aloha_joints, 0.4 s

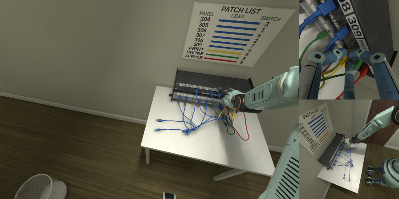R joints 11 30 112 -12 -18 61, 609 -117 174, 72 -10 -68, 32 -83 46, 8, tips 0 -13 146, 6 3 142, -13 8 146. Torso joints 266. Base. Camera 47 226 758, 61 13 -78, 21 -98 0
[0.200, 0.532, 1.957, -0.207, -0.317, 1.069, 0.05, 0.000, -0.013, 0.146, 0.006, 0.003, 0.142, -0.013, 0.008, 0.146, 0.266, 0.000, 0.000, 0.000]

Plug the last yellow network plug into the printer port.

[0.200, 0.537, 1.945, -0.213, -0.310, 1.074, 0.00, -0.001, -0.007, 0.142, 0.007, 0.004, 0.143, -0.005, 0.000, 0.141, 0.266, 0.000, 0.000, 0.000]
